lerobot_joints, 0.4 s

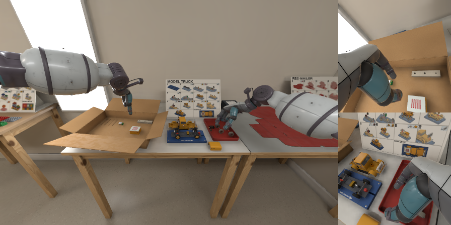R joints 110 56 -69 79 106 -68 22, 843 -304 83, -34 54 -77, 94 20 -28, 36, tips 22 17 153, 22 93 155, 9 54 93. L joints 150 41 -118 91 73 -65 79, 905 237 147, 1 -5 -100, -92 -39 1, 17, tips 22 -32 153, 23 -85 154, 9 -55 93. Torso joints 292. Base. Head 0 28. Camera 266 0 469, 88 0 -47, 0 -100 0
{"right_j1.pos": 110.2, "right_j2.pos": 55.6, "right_j3.pos": -68.9, "right_j4.pos": 78.7, "right_j5.pos": 106.1, "right_j6.pos": -67.6, "right_j7.pos": 22.4, "right_grip.pos": 31, "right_thumb_x.pos": 21.6, "right_thumb_y.pos": 17.1, "right_thumb_z.pos": 153.2, "right_index_x.pos": 21.7, "right_index_y.pos": 93.5, "right_index_z.pos": 154.7, "right_middle_x.pos": 8.7, "right_middle_y.pos": 54.5, "right_middle_z.pos": 92.5, "left_j1.pos": 150.3, "left_j2.pos": 40.9, "left_j3.pos": -118.0, "left_j4.pos": 91.2, "left_j5.pos": 73.0, "left_j6.pos": -65.2, "left_j7.pos": 79.5, "left_grip.pos": 15, "left_thumb_x.pos": 21.5, "left_thumb_y.pos": -31.9, "left_thumb_z.pos": 153.1, "left_index_x.pos": 23.0, "left_index_y.pos": -84.5, "left_index_z.pos": 154.4, "left_middle_x.pos": 8.9, "left_middle_y.pos": -54.7, "left_middle_z.pos": 92.7, "t1.pos": 291.5, "forward.pos": 0.0, "left.pos": 0.0, "turn_left.pos": 0.0, "pan.pos": -0.1, "tilt.pos": 28.0}

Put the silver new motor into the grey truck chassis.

{"right_j1.pos": 110.2, "right_j2.pos": 55.6, "right_j3.pos": -68.9, "right_j4.pos": 78.7, "right_j5.pos": 106.0, "right_j6.pos": -67.6, "right_j7.pos": 22.5, "right_grip.pos": 23, "right_thumb_x.pos": 21.5, "right_thumb_y.pos": 23.4, "right_thumb_z.pos": 153.2, "right_index_x.pos": 23.0, "right_index_y.pos": 85.6, "right_index_z.pos": 154.7, "right_middle_x.pos": 8.7, "right_middle_y.pos": 54.5, "right_middle_z.pos": 92.6, "left_j1.pos": 148.1, "left_j2.pos": 46.3, "left_j3.pos": -116.8, "left_j4.pos": 83.9, "left_j5.pos": 79.9, "left_j6.pos": -53.9, "left_j7.pos": 49.1, "left_grip.pos": 15, "left_thumb_x.pos": 21.6, "left_thumb_y.pos": -31.6, "left_thumb_z.pos": 153.1, "left_index_x.pos": 22.9, "left_index_y.pos": -84.8, "left_index_z.pos": 154.4, "left_middle_x.pos": 8.9, "left_middle_y.pos": -54.7, "left_middle_z.pos": 92.8, "t1.pos": 291.1, "forward.pos": 0.1, "left.pos": 0.0, "turn_left.pos": 0.0, "pan.pos": 0.0, "tilt.pos": 28.0}
